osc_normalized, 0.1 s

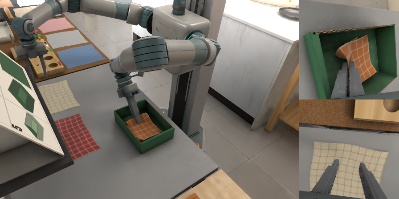R 728 -241 872, -1 1 -100, -100 6 1, 50. L 431 237 808, -1 61 -79, 0 79 61, 3. Base. Camera 826 875 1549, -45 -63 -64, -83 55 4

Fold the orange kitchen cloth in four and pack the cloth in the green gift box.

[0.000, 0.000, 0.000, 0.000, 0.000, 0.000, 0.22, -0.001, 0.002, 0.037, -0.068, -0.010, 0.000, 1.00, 0.000, 0.000, 0.000]
